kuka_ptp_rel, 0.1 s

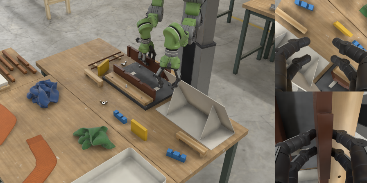R joints -50 -25 66 66 123 149 -25, 288 75 152, -12 -4 -99, -95 -27 13, 12, tips 19 -13 146, 18 15 146, -18 15 146, -18 -13 146. L joints 45 -3 80 47 122 146 -140, 426 546 325, 15 15 -98, 80 -59 3, 38, tips 18 27 147, 18 -27 147, -18 -27 147, -18 27 147. Torso joints 819. Base. Camera 1128 1674 1273, -35 -72 -60, -90 43 1

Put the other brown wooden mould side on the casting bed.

R: PTP_REL {A1 -0.02, A2 0.74, A3 -2.11, A4 0.43, A5 1.47, A6 -1.95, A7 1.45}
R: GRIP(0.0)
R: SET_thumb({thumb_x 0.0, thumb_y -1.2, thumb_z 0.2})
R: SET_index({index_x 0.0, index_y 0.8, index_z 0.9})
R: SET_ring({ring_x 0.0, ring_y -1.1, ring_z 0.1})
L: PTP_REL {A1 0.02, A2 -0.02, A3 -0.04, A4 0.05, A5 0.04, A6 -0.04, A7 0.02}
L: GRIP(37.5)
